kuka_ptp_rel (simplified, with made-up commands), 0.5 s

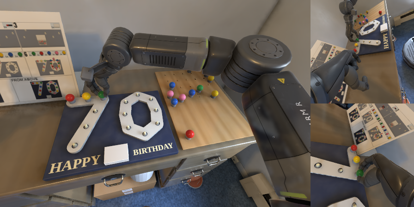R joints 119 16 -98 84 90 -51 21, 604 62 61, 0 0 -100, 65 76 0, 19, tips 14 29 124, 23 64 125, 6 63 125, -10 43 56, -22 42 51. L joints 99 82 -55 108 118 -85 -31, 441 343 152, 0 0 -100, -47 88 0, 32, tips 16 -15 108, 16 -79 109, 6 -44 74, -10 -40 66, -21 -39 59. Torso joints 110. Base. Head -15 33. Camera 225 -21 411, 62 -22 -75, -25 -97 8

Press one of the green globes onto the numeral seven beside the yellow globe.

R: PTP_REL {A1 0.37, A2 0.24, A3 0.43, A4 0.07, A5 0.45, A6 -0.58, A7 -0.28}
R: GRIP(22.4)
R: SET_thumb({thumb_x -0.8, thumb_y -18.9, thumb_z 5.0})
R: SET_index({index_x 0.6, index_y 9.5, index_z 1.7})
R: SET_middle({middle_x -0.1, middle_y 10.6, middle_z 3.6})
L: PTP_REL {A1 -0.06, A2 0.05, A3 -0.03, A4 0.02, A5 0.01, A6 0.06, A7 -0.05}
L: GRIP(31.8)
